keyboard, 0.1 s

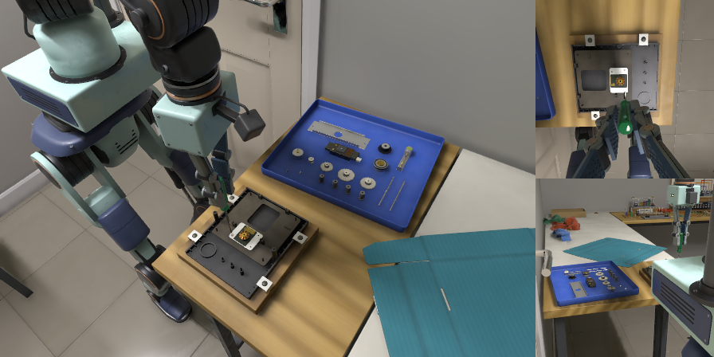R -98 419 345, 0 100 0, -38 0 -92, 16. Base. Camera 585, -5 75 65, 100 6 0

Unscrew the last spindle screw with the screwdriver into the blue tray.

> a1 e12 x16
